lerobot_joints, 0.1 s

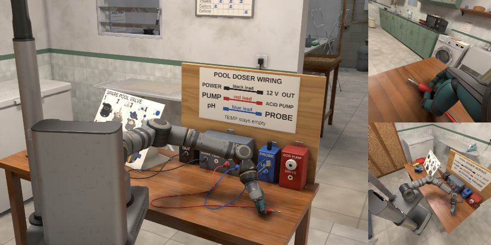R joints 18 91 -75 75 -140 -60 -60, 200 -497 5, -6 -43 -90, -100 9 2, 2, tips 15 28 89, 15 49 90, 5 36 59. Torso joints 577. Base. Camera -1040 -353 725, 95 10 -31, 11 -99 0
{"j1.pos": 18.0, "j2.pos": 90.9, "j3.pos": -74.6, "j4.pos": 75.1, "j5.pos": -139.5, "j6.pos": -60.2, "j7.pos": -60.3, "grip.pos": 2, "thumb_x.pos": 14.8, "thumb_y.pos": 27.9, "thumb_z.pos": 89.3, "index_x.pos": 15.4, "index_y.pos": 48.6, "index_z.pos": 90.5, "middle_x.pos": 4.9, "middle_y.pos": 36.2, "middle_z.pos": 59.2, "t1.pos": 576.5, "forward.pos": 0.0, "left.pos": 0.0, "turn_left.pos": 0.0}

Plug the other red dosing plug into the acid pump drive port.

{"j1.pos": 16.0, "j2.pos": 87.6, "j3.pos": -75.6, "j4.pos": 79.0, "j5.pos": -140.3, "j6.pos": -58.3, "j7.pos": -64.9, "grip.pos": 0, "thumb_x.pos": 17.7, "thumb_y.pos": 46.8, "thumb_z.pos": 78.3, "index_x.pos": 19.4, "index_y.pos": 30.7, "index_z.pos": 78.5, "middle_x.pos": 4.9, "middle_y.pos": 36.1, "middle_z.pos": 57.1, "t1.pos": 576.6, "forward.pos": 0.1, "left.pos": 0.0, "turn_left.pos": 0.0}
